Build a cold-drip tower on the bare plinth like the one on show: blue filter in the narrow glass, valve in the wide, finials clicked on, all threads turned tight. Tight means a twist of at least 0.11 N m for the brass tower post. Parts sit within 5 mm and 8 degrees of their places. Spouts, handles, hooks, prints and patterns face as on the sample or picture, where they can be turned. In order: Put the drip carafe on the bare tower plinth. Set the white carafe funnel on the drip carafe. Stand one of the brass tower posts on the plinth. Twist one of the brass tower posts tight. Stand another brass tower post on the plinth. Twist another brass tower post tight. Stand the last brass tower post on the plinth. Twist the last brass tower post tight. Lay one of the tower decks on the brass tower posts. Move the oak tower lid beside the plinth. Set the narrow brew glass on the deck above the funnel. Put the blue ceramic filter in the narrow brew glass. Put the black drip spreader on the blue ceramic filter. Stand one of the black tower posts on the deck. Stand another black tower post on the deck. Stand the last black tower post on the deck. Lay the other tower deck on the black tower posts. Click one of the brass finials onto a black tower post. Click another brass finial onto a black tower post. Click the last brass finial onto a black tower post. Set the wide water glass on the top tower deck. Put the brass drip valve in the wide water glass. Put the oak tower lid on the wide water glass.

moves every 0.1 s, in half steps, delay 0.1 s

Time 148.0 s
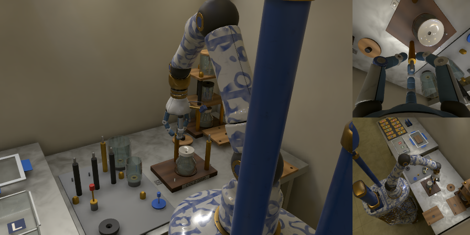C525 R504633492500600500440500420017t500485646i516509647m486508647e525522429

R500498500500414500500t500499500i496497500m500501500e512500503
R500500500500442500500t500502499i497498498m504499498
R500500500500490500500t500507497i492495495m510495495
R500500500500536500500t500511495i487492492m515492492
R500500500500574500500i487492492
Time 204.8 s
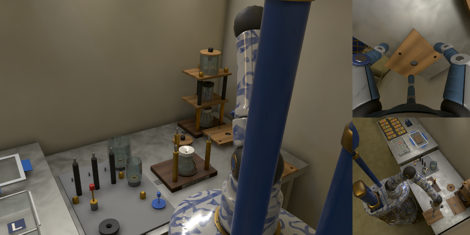C525 R580648494503600497569500572105t500439647i553531647m448530647e549530445

R499526502
hold
hold
hold
R500518500
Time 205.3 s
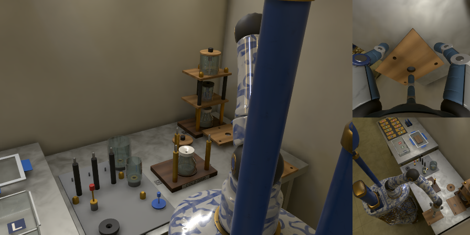C525 R580653495504600498568499573105t500439647i553531647m448530647e550532446

R502534501t500502500i499499500m502499500
R502534501t500505500i497498500m503498500
R500526500503498499500t500512500i489494500m512493500
R498514499t500505500i497499500m503498500
R500504500t500507500i495497500m505497500
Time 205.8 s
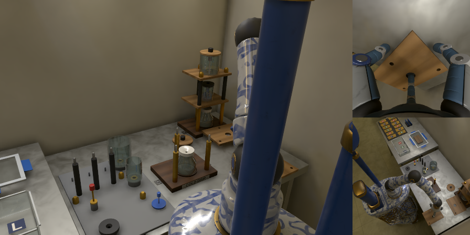C525 R581660495504600499568498574091t500447647i548527647m454527647e551536450

R500500500t500504500i493496500m507496500
Rt500506500i490494500m510494500
Rt500499500i500500499m503499500
Rt500509498i489494498m512494498
Rt500519496i477488495m523488495
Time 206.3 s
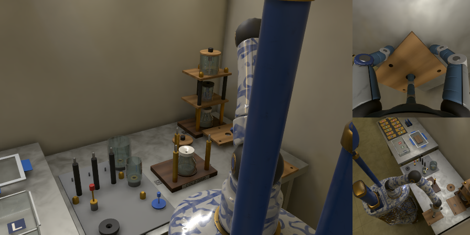C525 R581661495504600499567498574084t500452647i545525647m457524647e551536450

R500498500t500525494i468483492m530484491
R500482500t500523495i469483492
R497462501500502500500m530484491
R491438499500512500500
R482418498500524500500
R469412497500540500500
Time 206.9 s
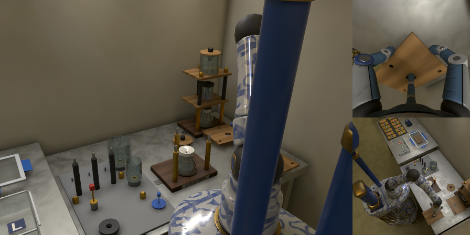C525 R579651495504600499572498569081t500454646i544525646m458524646e547529443

R456416498497552501500
R444422498497556501500
R437430498498556499500
R428436497500556500500
R423444498500556500500
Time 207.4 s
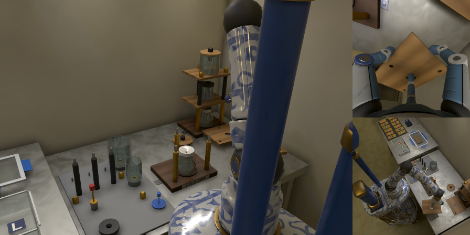C525 R565629494503600497596498527081t500454646i544525646m458524646e537521431

R418452497498558499500
R412458496497558501500
R410464496499556502500
R410470496500556500500
R408478495500558500500
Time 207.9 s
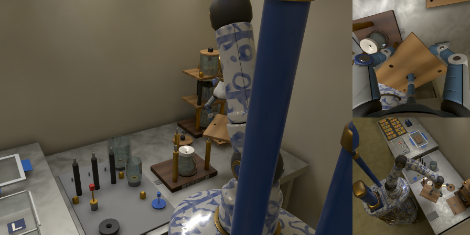C525 R542617493501600496597498474081t500454646i544525646m458524646e527519423

R407488497499556502500
R410504496499552502500i469484492
R418520497500544500500
R446532499500526500500
R477534499
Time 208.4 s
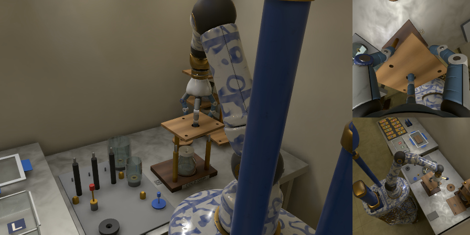C525 R518618493500600496575497434081t500454646i544525646m458524646e518521422

R494522498
hold
hold
hold
R502500501
R502504501497500501500
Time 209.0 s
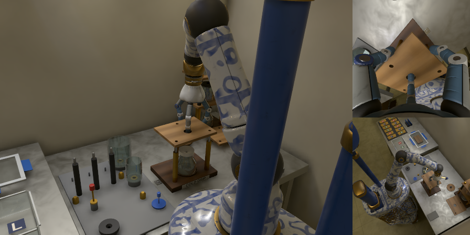C525 R516622493500600496574498432081t500454646i544525646m458524646e517522423

R502508501496502500500
R502510501
R502510501
R500510500i469485492m531485491
R500510500
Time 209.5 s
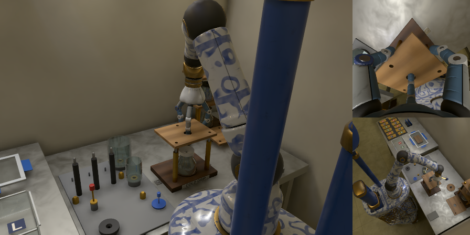C525 R517625493500600494573496432081t500454646i544525646m458524646e515524425

R500510500
R500510500
R500508500
R501508498
R501510498
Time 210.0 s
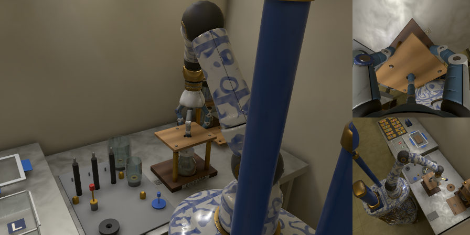C525 R517628493500600494573496432081t500454646i544525646m458524646e515524426

R500510500
R500510500
R500508500500502500500t500512498i482491497m518491497
R500504500t500501500i498499500m502499500
Rt500499500i501500500m499500500
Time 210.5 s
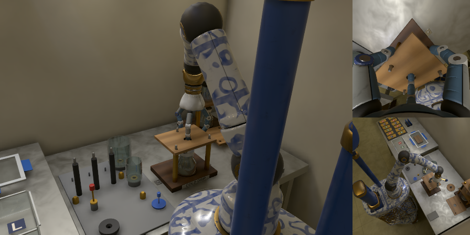C525 R517631493500600495572496431082t500454646i544525646m458524646e514525427

Rt500498500i501501500m499501500
Rt500498500i501501500m499501500
Rt500498500i502501500m498501500
Rt500491500i506504500m493504500
Ri506504500m492505500
Ri504502500m495503500
Ri499500500m499501500
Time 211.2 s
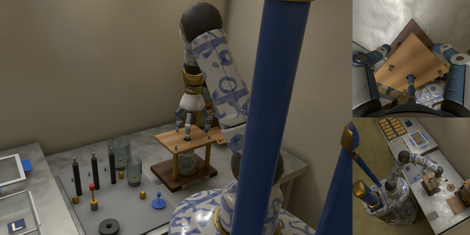C525 R517631493500600494572496431102t500442646i552530646m449530647e514525427

Ri498499500
hold
R501490503
R500470507500496500500
R496458528500480500500t500505500i495497500m504498500
R492462564500456500500t500510500i491494500m509495500
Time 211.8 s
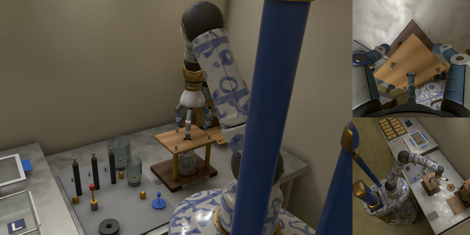C525 R516625496500600495577496436099t500443646i549529646m450529647e515525427

R489478591501440503500t500511500i489494500m510494500
R489496602502434504500t500508500i489494500m510494500
R489516602503432502500t500506500i490494500m510494500
R487536601503430502500t500509500i490494500m510494500
R489556591503430502500t500511500i490494500m510494500
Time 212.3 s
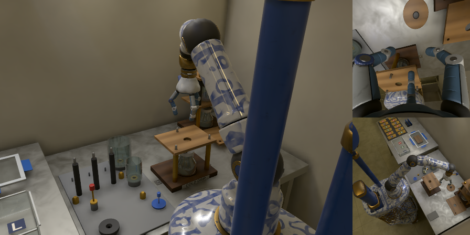C525 R513626522501600495600498492067t500457646i534520647m464521647e517540447

R491574577505430503500t500511500i490494500m511494500
R492586561507434504500t500511500i491495500m510494500
R495592542505442503500t500510500i496498500m505497500
R498582522503458502500t500504500i497498500m504497500
R498564511503480502500t500501500i499500500m501499500
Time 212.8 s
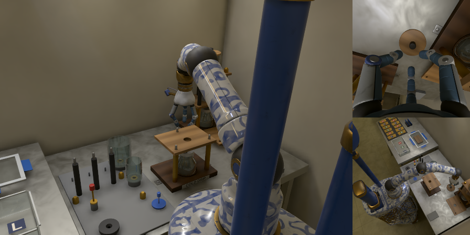C525 R511648536501600498589500546040t500472646i524514647m475514647e520559461

R500538504t500504498i492495497m508495497
R499516502t500501500i499499500m501499500
Rt500505499i494496498m507496498
Rt500512496i486492493m515492493
Rt500499500i500501500m500501500
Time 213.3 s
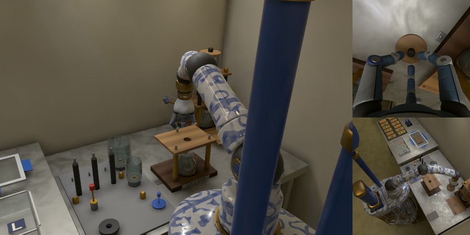C525 R511653537500600499588500548024t500478645i517509644m484509644e519561462

R500508500t500496502i506504502m494504502
R500528500t500493503
R500538500500498500500t500501501i501500502m499500502
R500534500t500504500i498499501
R500524500500500500500t500504500
